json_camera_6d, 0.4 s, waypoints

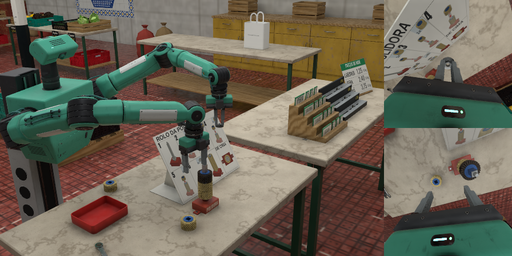R 12 138 1555, 3 93 37, 73 -28 62, 80. L 119 -24 1837, 3 93 37, 100 -3 -1, 16. Base. Camera 919, -3 -93 -36
{"right": {"position": [0.012, 0.138, 1.555], "rotation": [-0.678, -0.253, 0.691, 0.735, -0.277, 0.619], "gripper": 0.080}, "left": {"position": [0.119, -0.024, 1.837], "rotation": [-0.004, -0.366, 0.930, 0.999, -0.032, -0.009], "gripper": 0.016}, "base": [0.000, 0.000, 0.000]}

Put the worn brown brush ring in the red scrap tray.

{"right": {"position": [0.044, 0.089, 1.606], "rotation": [-0.678, -0.250, 0.692, 0.734, -0.277, 0.619], "gripper": 0.080}, "left": {"position": [0.119, -0.024, 1.838], "rotation": [-0.004, -0.366, 0.930, 0.999, -0.032, -0.009], "gripper": 0.000}, "base": [0.000, 0.000, 0.000]}
